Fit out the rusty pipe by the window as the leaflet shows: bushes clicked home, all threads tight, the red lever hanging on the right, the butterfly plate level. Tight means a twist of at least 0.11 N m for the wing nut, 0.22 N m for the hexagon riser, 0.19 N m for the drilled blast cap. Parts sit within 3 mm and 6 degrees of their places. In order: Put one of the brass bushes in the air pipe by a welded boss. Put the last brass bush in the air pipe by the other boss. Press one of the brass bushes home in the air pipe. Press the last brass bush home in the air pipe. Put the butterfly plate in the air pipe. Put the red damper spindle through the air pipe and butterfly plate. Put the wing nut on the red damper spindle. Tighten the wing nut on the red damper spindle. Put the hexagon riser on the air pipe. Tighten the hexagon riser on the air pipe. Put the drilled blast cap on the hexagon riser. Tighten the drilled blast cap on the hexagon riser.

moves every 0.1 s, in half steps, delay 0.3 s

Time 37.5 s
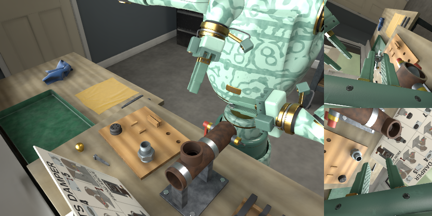C538 R515586375470585456499454411030e474532435 L544595377430515570532594511014e650597353

R518596532500528405500 L534580451576498438500e490542535
R517588527503526407500 L528588458563500440500e483538527
R516578518507522421500 L519580469551500449500e481532521
R517566508508514439500 L512562479541500459500e480524515
R518548497505508465500 L499540494524500473500e484516510
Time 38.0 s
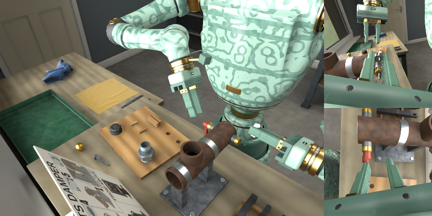C538 R520613384531580449443473422030e457575464 L554608362428499569564536568014e655603361

R517530488 L489520507510500488500
R512514492500500497500 L490506510504500495500
hold
R500500500
L500500500
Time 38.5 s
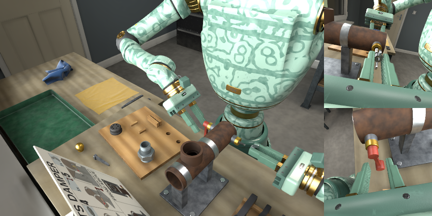C538 R525627385554567449431500428030e461591477 L554620360428500569569501572014e651608365

R501502498 L500500500
R509510495
R518518491
R519520489
R515518491500500500470
R509510495
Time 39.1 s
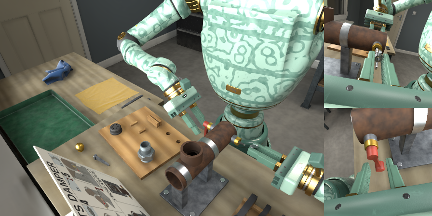C538 R525628384554567449431500428030e462592476 L554620360428500569569500572014e650608365

hold
hold
L499500502
L489500507
L482500513
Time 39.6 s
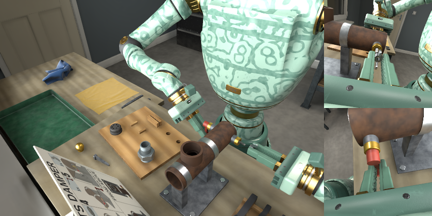C538 R528631382554567449431500428007e464595474 L554620360428500569569500572014e650608365

L480500515
L483498515
L485498516
L479498519
L482498519
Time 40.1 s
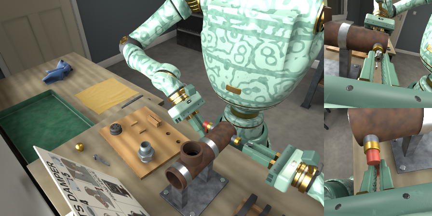C538 R528631382554567448431500428007e464595474 L551620362428500569569500572014e649610365

L494500508494500508500
L497500503464500535500
L497500503432500566500e476534537
L497500503415500583500
L499500504410500587500
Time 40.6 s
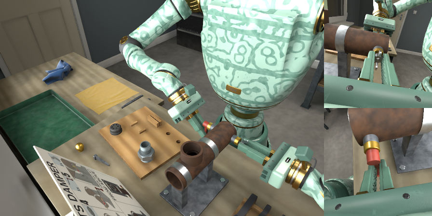C538 R528631382554567449431500428007e464595474 L549620364428500569569506572014e648611366

L500500503410500587500e459538544
L499500502411500585500
L499500502413500586500e452532541
L499500502410500587500
R503502500502500501500 L502500501410500587500e447524537
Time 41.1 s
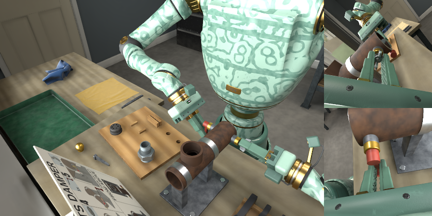C538 R528631382554566448431500428007e464595474 L549620364428500569530590531014e640620376

L502500501417500582500
L502500501447500553500
L502500501478500521500
hold
hold
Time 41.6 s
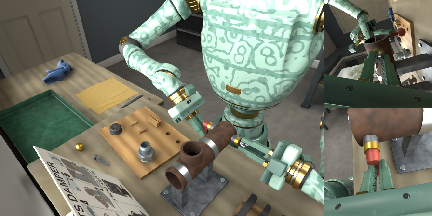C538 R528631382554567448431500428007e464595474 L549620364428500569460582459014e628626385

L502500501500500500533
hold
hold
hold
L500500500507500495500
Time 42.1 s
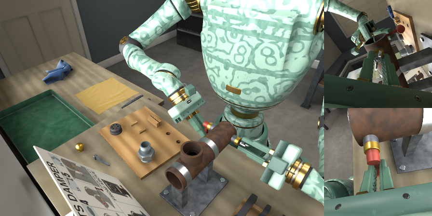C538 R528631382554567448431500428007e464595474 L549620364428500569457578455046e627627386

L501500498533500468500e516494490
L501500498564500439500
L503498500578500425500e545482469
L503500500582500420500
L501500498582500420500e540476466
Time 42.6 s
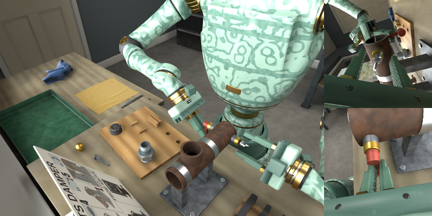C538 R528631382554567448431500428007e464595474 L549620364428500569470590469047e628626385

L501500498582500420500
L501498498583500423500
L501500498584498421500e534470463
L501500498582498420500
L502500501581500421500
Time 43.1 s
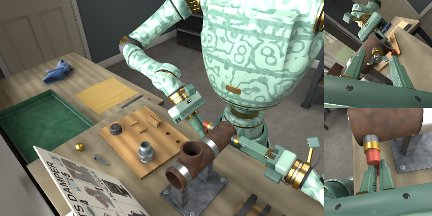C538 R528631382554567448431500428007e464595474 L549620364428500570539583540047e640620376

L503498500581500421500e524464463
L501500498582500420500
L501500498582500420500e512476476
L501500498580500423500
L500498500566498437500
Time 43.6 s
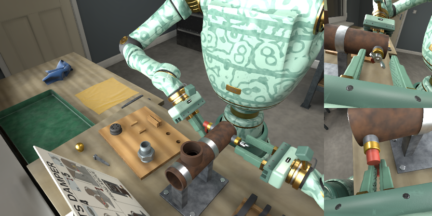C538 R528631382554567448431500428007e464595474 L549620364428500570569482571047e649609364

L501500498548498454460
L503500500524500476460
L503500500509500492460
L500500500501500498486
L500500500495500506500
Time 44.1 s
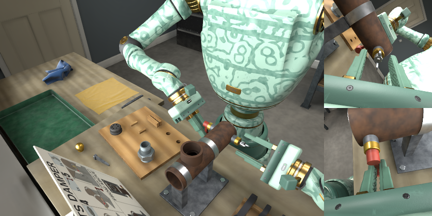C538 R528631382554567448431500428007e464595474 L549620364428500569544423546026e651604360

L500500500468500531500e493520518
L499500502440500559500
L499500502426500574500
L500500503422500575500
L500500503422500575500
